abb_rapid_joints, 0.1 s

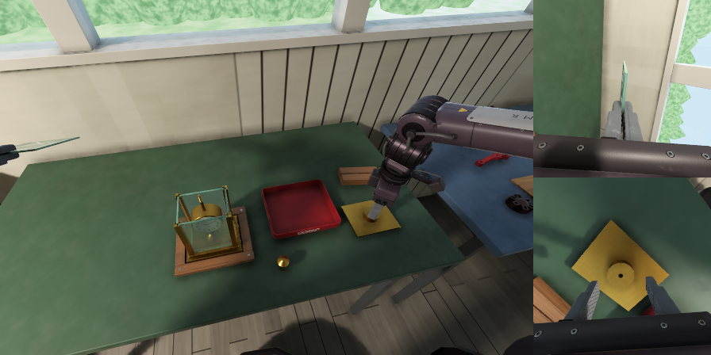R joints 115 61 -132 99 -69 9 -107, 468 -366 67, 0 0 -100, -79 61 0, 64. L joints 148 108 -118 134 -67 -24 24, 497 392 331, 88 7 -47, 47 3 88, 2. Torso joints 692. Base. Head -8 48. Camera 133 -11 602, 67 -10 -74, -14 -99 0
T_ROB_R: MoveAbsJ [115.4,61.0,-131.8,98.8,-69.2,8.9,-107.4], vmax, fine, tool0;
T_ROB_R: g_MoveTo 64.0;
T_ROB_L: MoveAbsJ [147.9,107.5,-117.7,133.6,-66.8,-23.8,23.6], vmax, fine, tool0;
T_ROB_L: g_MoveTo 2.3;
Set_torso [691.8];
Set_base [0.0,0.0,0.0];
Set_head [-8.1,47.5];

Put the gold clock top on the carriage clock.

T_ROB_R: MoveAbsJ [114.3,61.3,-130.7,98.5,-69.4,8.4,-107.7], vmax, fine, tool0;
T_ROB_L: MoveAbsJ [148.0,107.6,-117.7,133.7,-66.7,-23.8,23.5], vmax, fine, tool0;
T_ROB_L: g_MoveTo 3.1;
Set_base [-0.1,-0.1,0.0];
Set_head [-8.0,47.5];
